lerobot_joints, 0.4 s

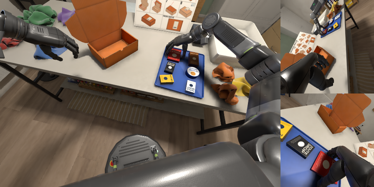R joints 84 56 -73 66 111 -67 -56, 597 -362 804, 0 0 -100, 52 85 0, 90, tips 15 -6 125, 21 100 126, 4 99 126, -13 100 122, -27 98 106. L joints 90 54 -64 99 99 -72 -40, 537 195 932, 23 4 -97, -18 98 0, 42, tips 15 -18 124, 21 -75 125, 4 -75 125, -12 -75 121, -28 -77 109. Torso joints 182. Base. Camera 145 -17 1244, 45 -14 -88, -22 -97 4
{"right_j1.pos": 83.9, "right_j2.pos": 56.0, "right_j3.pos": -73.3, "right_j4.pos": 65.8, "right_j5.pos": 110.6, "right_j6.pos": -66.9, "right_j7.pos": -56.4, "right_grip.pos": 94, "right_thumb_x.pos": 14.6, "right_thumb_y.pos": -5.6, "right_thumb_z.pos": 124.6, "right_index_x.pos": 21.1, "right_index_y.pos": 99.8, "right_index_z.pos": 125.8, "right_middle_x.pos": 4.0, "right_middle_y.pos": 99.1, "right_middle_z.pos": 125.6, "right_ring_x.pos": -12.6, "right_ring_y.pos": 99.6, "right_ring_z.pos": 121.6, "right_little_x.pos": -27.2, "right_little_y.pos": 97.6, "right_little_z.pos": 105.8, "left_j1.pos": 90.0, "left_j2.pos": 53.6, "left_j3.pos": -63.7, "left_j4.pos": 99.3, "left_j5.pos": 99.1, "left_j6.pos": -71.8, "left_j7.pos": -39.9, "left_grip.pos": 44, "left_thumb_x.pos": 15.0, "left_thumb_y.pos": -18.3, "left_thumb_z.pos": 123.8, "left_index_x.pos": 20.7, "left_index_y.pos": -75.3, "left_index_z.pos": 125.2, "left_middle_x.pos": 4.0, "left_middle_y.pos": -75.3, "left_middle_z.pos": 125.0, "left_ring_x.pos": -12.2, "left_ring_y.pos": -75.2, "left_ring_z.pos": 121.3, "left_little_x.pos": -27.5, "left_little_y.pos": -77.2, "left_little_z.pos": 109.4, "t1.pos": 181.7, "forward.pos": 0.0, "left.pos": 0.0, "turn_left.pos": 0.0}

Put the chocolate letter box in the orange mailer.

{"right_j1.pos": 83.9, "right_j2.pos": 55.9, "right_j3.pos": -73.3, "right_j4.pos": 65.8, "right_j5.pos": 110.5, "right_j6.pos": -66.9, "right_j7.pos": -56.3, "right_grip.pos": 81, "right_thumb_x.pos": 14.8, "right_thumb_y.pos": 0.6, "right_thumb_z.pos": 124.7, "right_index_x.pos": 21.0, "right_index_y.pos": 93.2, "right_index_z.pos": 125.9, "right_middle_x.pos": 4.1, "right_middle_y.pos": 91.2, "right_middle_z.pos": 125.5, "right_ring_x.pos": -12.6, "right_ring_y.pos": 90.8, "right_ring_z.pos": 121.5, "right_little_x.pos": -27.8, "right_little_y.pos": 85.9, "right_little_z.pos": 109.2, "left_j1.pos": 90.0, "left_j2.pos": 53.6, "left_j3.pos": -63.7, "left_j4.pos": 99.3, "left_j5.pos": 99.1, "left_j6.pos": -71.8, "left_j7.pos": -40.0, "left_grip.pos": 44, "left_thumb_x.pos": 15.0, "left_thumb_y.pos": -18.1, "left_thumb_z.pos": 123.8, "left_index_x.pos": 20.6, "left_index_y.pos": -75.4, "left_index_z.pos": 125.2, "left_middle_x.pos": 4.0, "left_middle_y.pos": -74.7, "left_middle_z.pos": 125.0, "left_ring_x.pos": -12.2, "left_ring_y.pos": -75.3, "left_ring_z.pos": 121.3, "left_little_x.pos": -27.6, "left_little_y.pos": -77.3, "left_little_z.pos": 109.4, "t1.pos": 181.7, "forward.pos": 0.2, "left.pos": -0.2, "turn_left.pos": 0.0}
